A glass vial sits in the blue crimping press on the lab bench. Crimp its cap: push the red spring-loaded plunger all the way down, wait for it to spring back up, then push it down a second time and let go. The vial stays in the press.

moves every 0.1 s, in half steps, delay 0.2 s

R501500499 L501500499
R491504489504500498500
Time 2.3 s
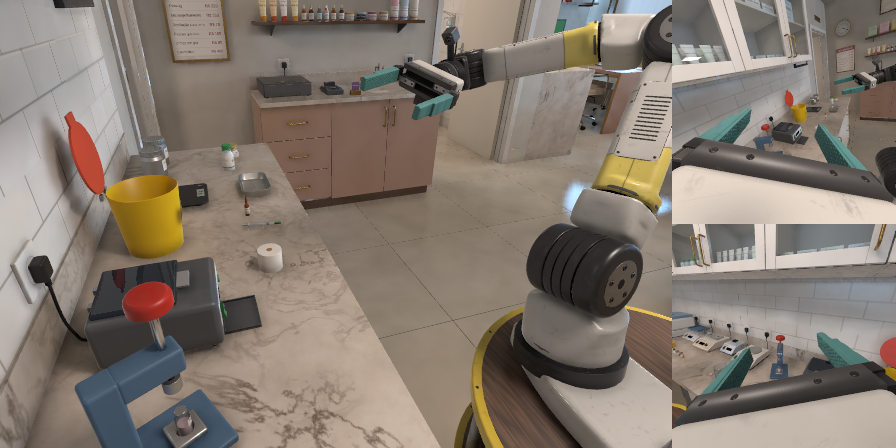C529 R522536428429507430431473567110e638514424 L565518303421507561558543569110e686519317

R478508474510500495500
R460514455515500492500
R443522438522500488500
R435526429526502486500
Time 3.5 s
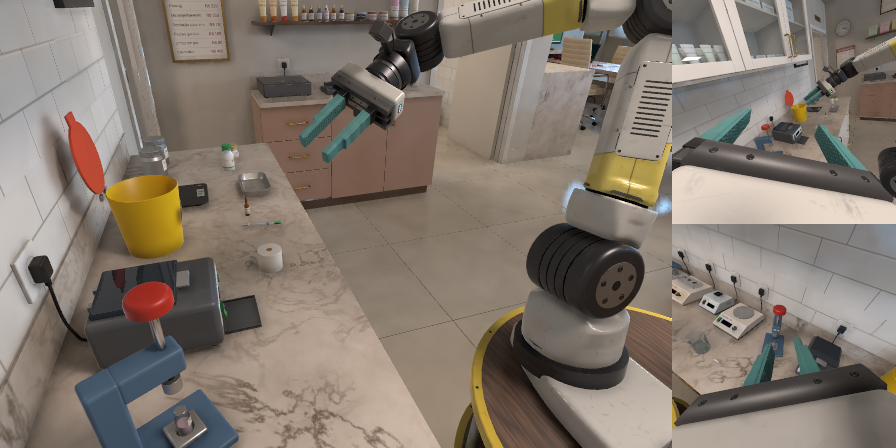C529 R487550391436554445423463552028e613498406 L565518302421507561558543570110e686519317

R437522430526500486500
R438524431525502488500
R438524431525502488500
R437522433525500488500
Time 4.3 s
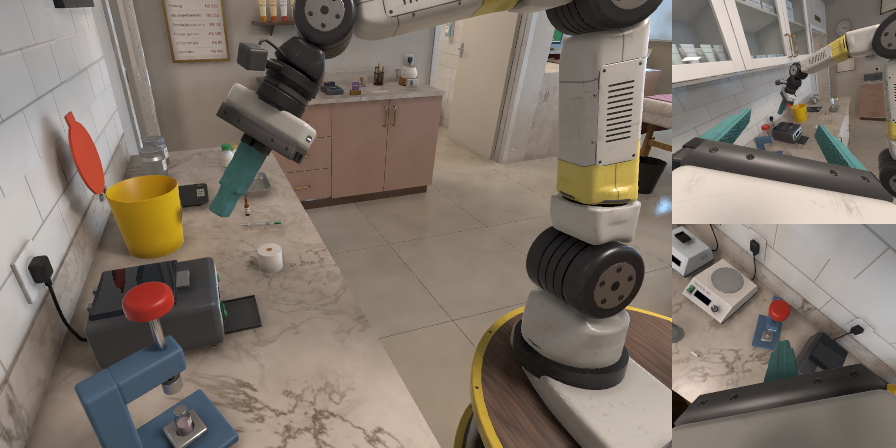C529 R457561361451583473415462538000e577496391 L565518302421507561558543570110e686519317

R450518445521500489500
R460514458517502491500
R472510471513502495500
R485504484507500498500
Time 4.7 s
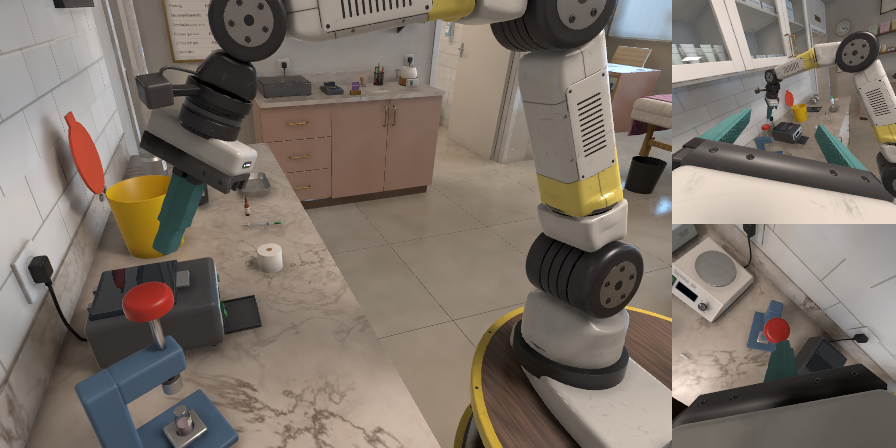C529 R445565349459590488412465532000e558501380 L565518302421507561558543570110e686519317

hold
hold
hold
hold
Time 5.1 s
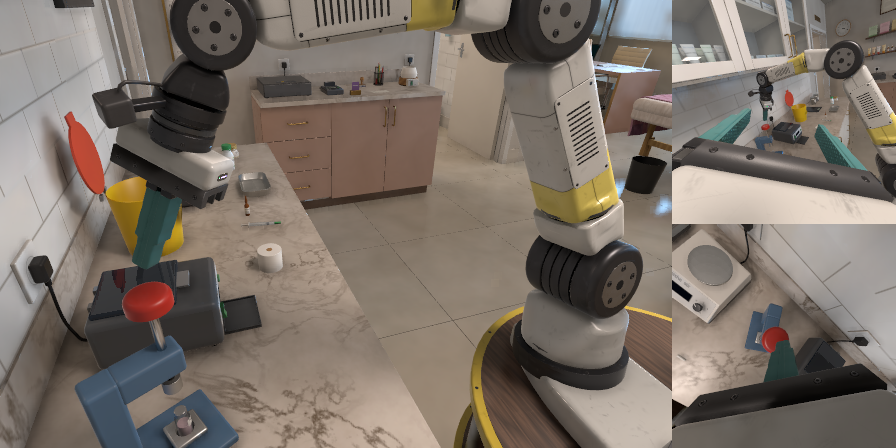C529 R443566346460591491412465531000e555502378 L565518302421507561558543569110e686519317

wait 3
R495506490501500499500
R488518481501500496500
R488534481501500496500
R492544488500500497500
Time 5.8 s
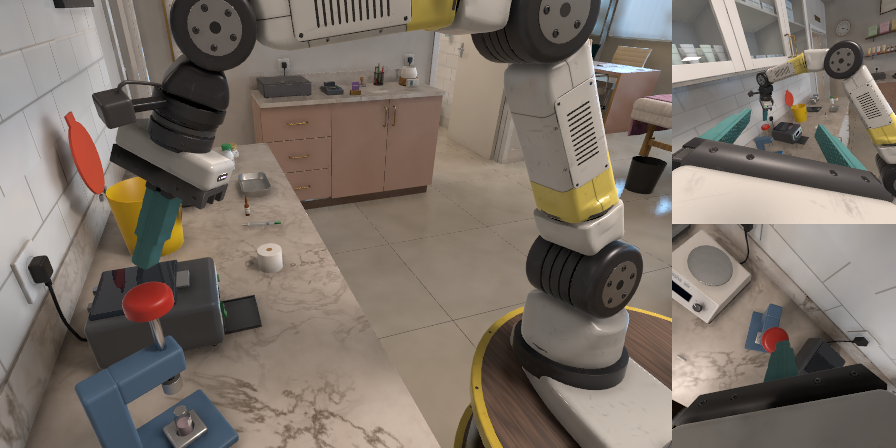C529 R442567345461592491412465531000e552504376 L565518302421507561558543569110e686519317

R498552493500500497500
R501558499
R503564500
R503568500
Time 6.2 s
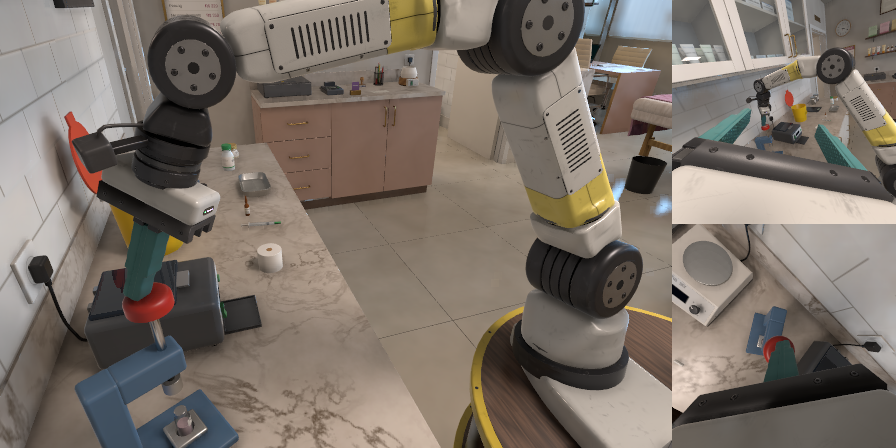C529 R440577343463592491411467531000e549505374 L565518302421507561558543569110e686519317

R503562500
R503556500
R503550500
R503552500
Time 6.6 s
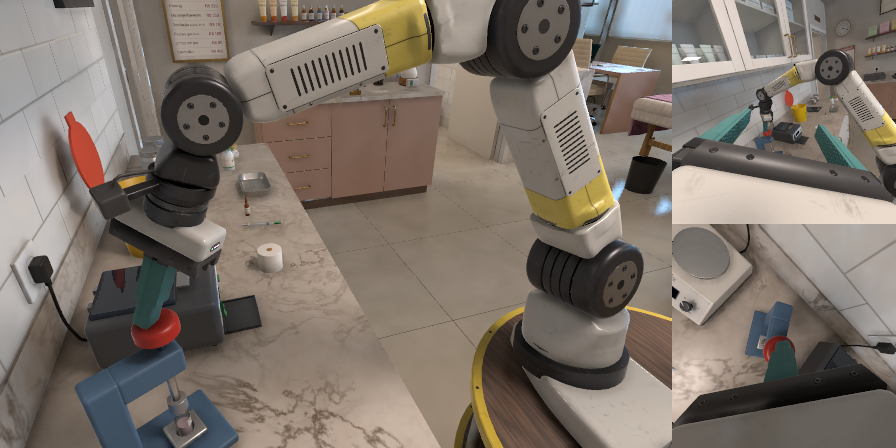C529 R440587343462592492411466531000e548506374 L565518302421507561558543569110e686519317

R503554500
R503556500
hold
hold
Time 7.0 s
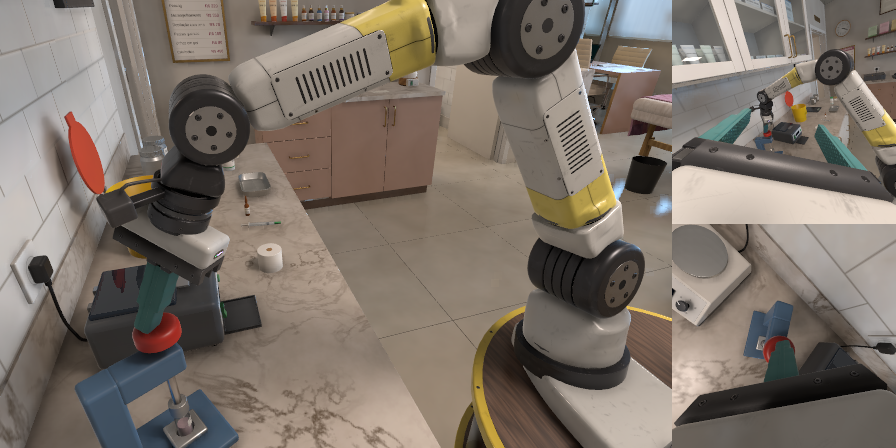C529 R440587343460591492412464531000e549506374 L566518302421507561558543569110e686519317

R503562500
R503568500
hold
hold
hold
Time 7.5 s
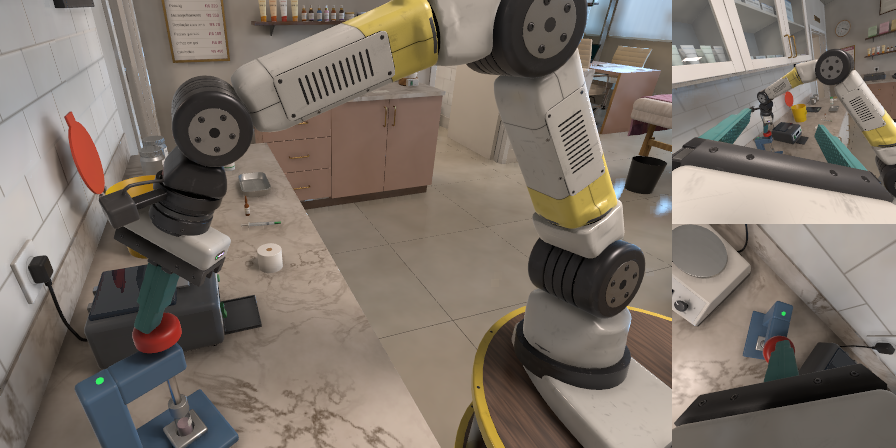C529 R440587343459591492412463531000e549506374 L566518302421507561558543569110e686519317

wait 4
R503544500
R503516500
R503486500
R503456500
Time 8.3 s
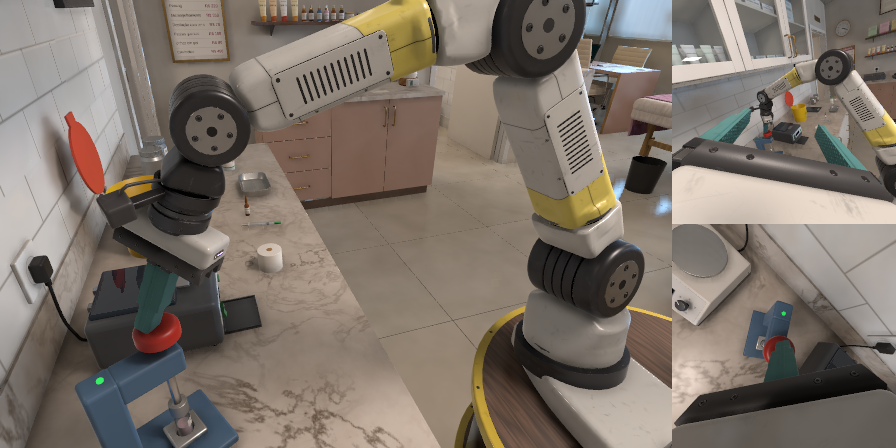C529 R440587343462592492411466531000e549506373 L565518302421507561558543569110e686519317

R503446500
R503448500
R503462500
R503478500
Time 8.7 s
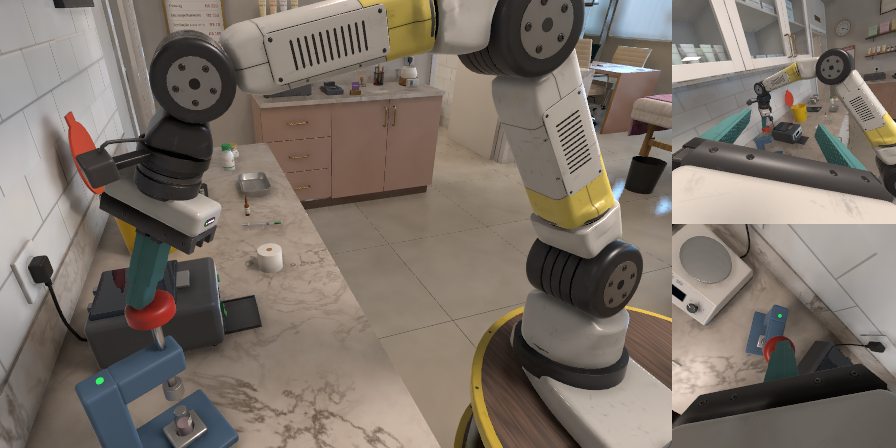C529 R440575343463593492411467531000e549505374 L565518302421507561558543569110e686519317

R501486501
hold
hold
hold
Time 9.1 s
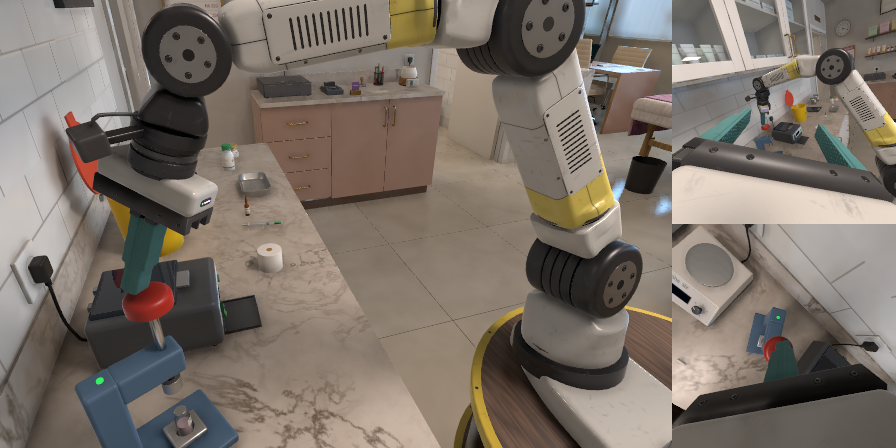C529 R440572342463593491411468531000e550505374 L565518302421507561558543569110e686519317

hold
R501512501
R501528501
R503544500
R503556500
R503566500
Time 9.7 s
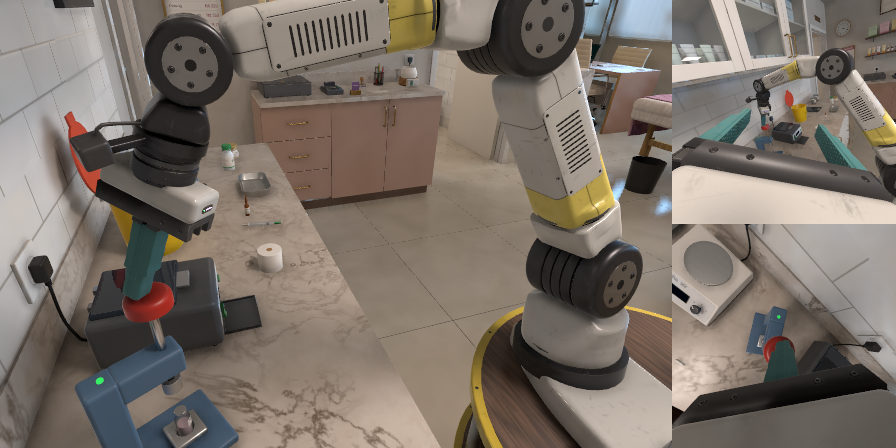C529 R440576342463593491411467531000e550505374 L565518302421507561558543569110e686519317

R503566500
R503562500
R503556500
R503552500
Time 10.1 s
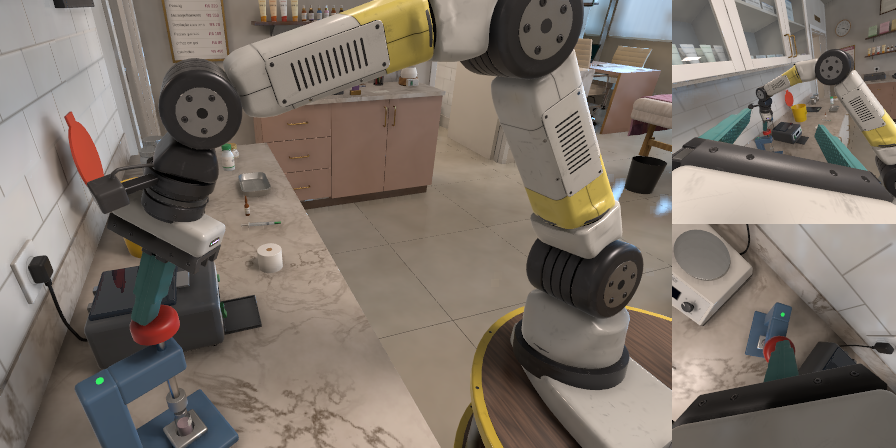C529 R440586342462592491411466531000e548506373 L565518302421507561558543569110e686519317

R501560501
R501564501
R501568501
hold
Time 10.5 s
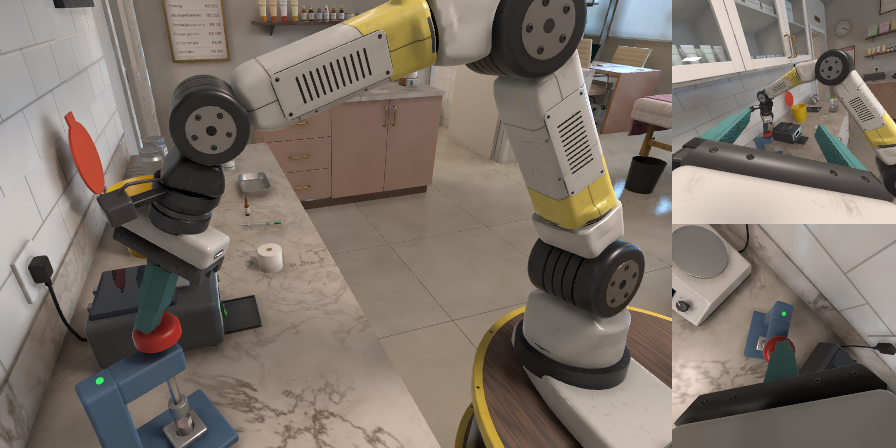C529 R440587342460591491412464531000e549506373 L566518302421507561558543569110e686519317

hold
hold
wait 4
R501544501
R501518501
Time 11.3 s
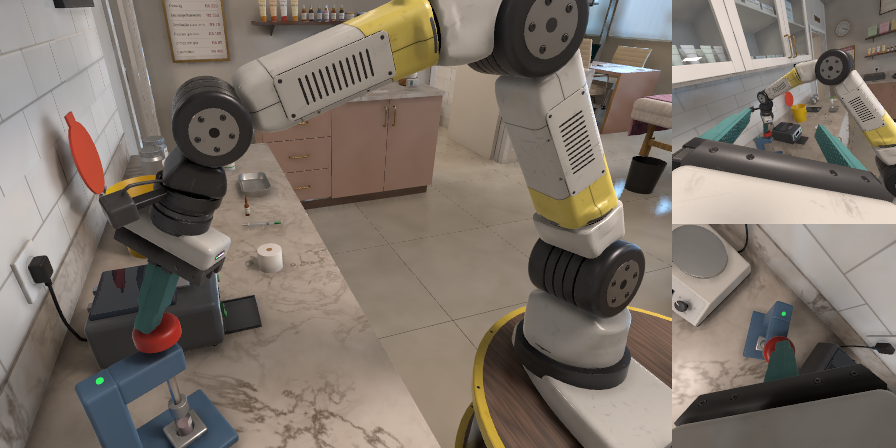C529 R440587342459591492412464531000e549506373 L566518302421507561558543569110e686519317

R503484500
R503452500
R503436500
R507436501499500499540
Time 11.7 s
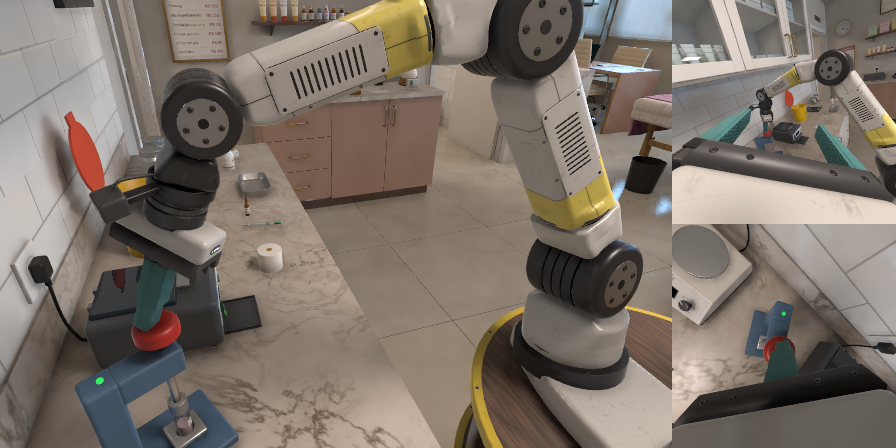C529 R440583342463592492411467531000e549505373 L565518302421507561558543569110e686519317

R529450507499500501540
R554466512499500501540
R571472517500500500540
R576478519500500500540
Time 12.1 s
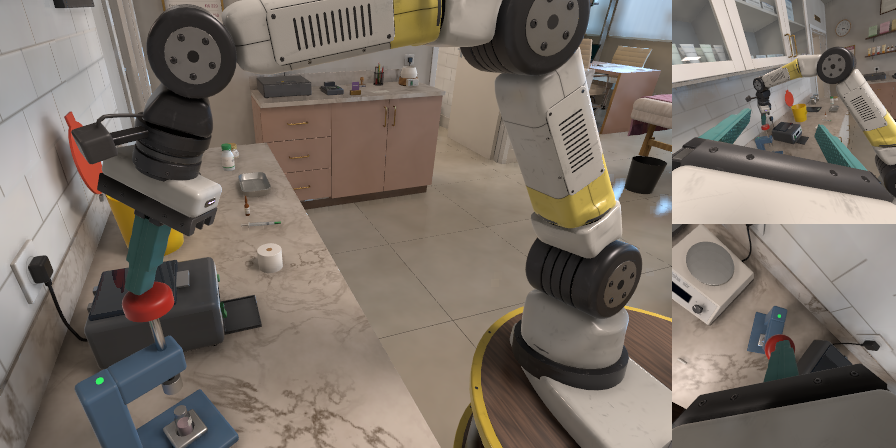C529 R444571343463593492411467531010e556502376 L565518302421507561558543569110e686519317

R578482518500500500540
R578484518500500500540
R573488516500500500530
R563490515
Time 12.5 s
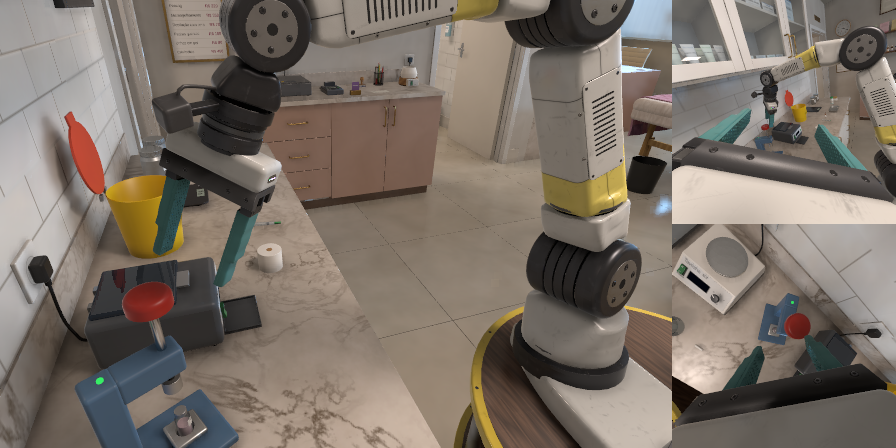C529 R461566347463592492411467531090e571497384 L565518302421507561558543569110e686519317

R547492511
R533496509
R517498505
hold
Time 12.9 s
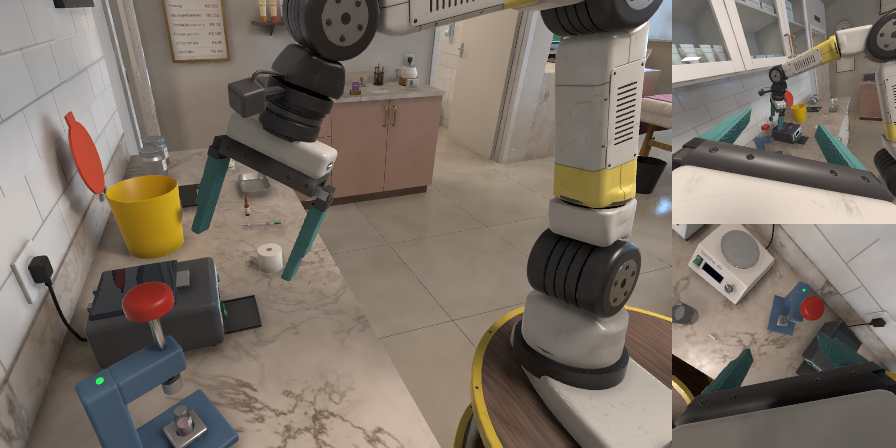C529 R473565350462592491411467531110e581495389 L565518302421507561558543569110e686519317

hold
hold
hold
hold
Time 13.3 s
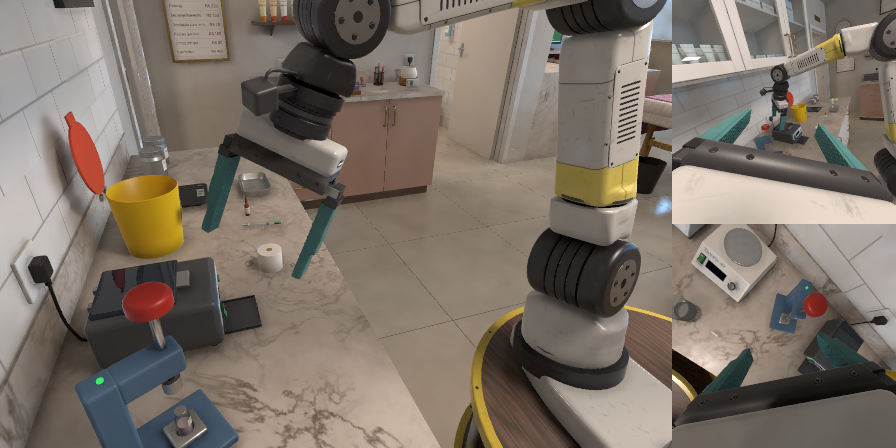C529 R474565350463592491411467531110e581495389 L565518302421507561558543569110e686519317

hold
hold
hold
hold
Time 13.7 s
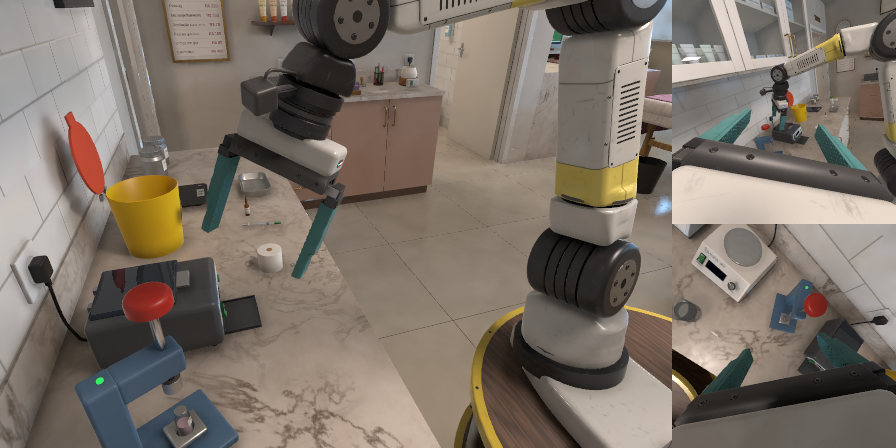C529 R474565350463592491411467531110e581495389 L565518302421507561558543569110e686519317

hold
hold
hold
hold
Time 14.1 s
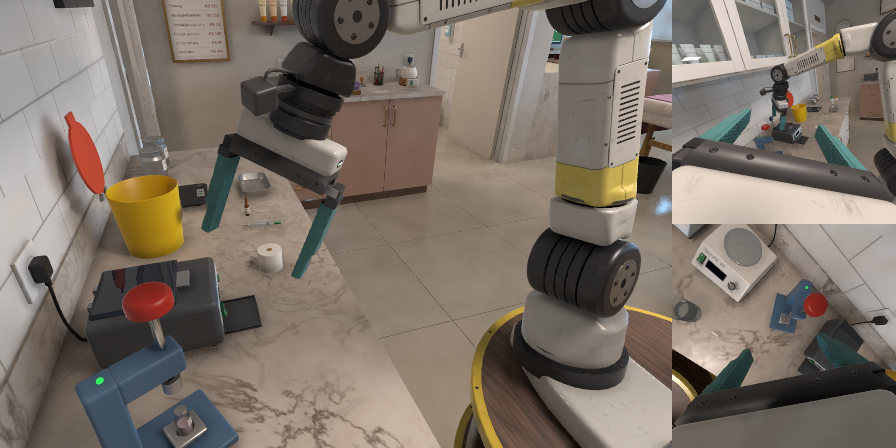C529 R474565350463592491411467531110e581495389 L565518302421507561558543569110e686519317

done
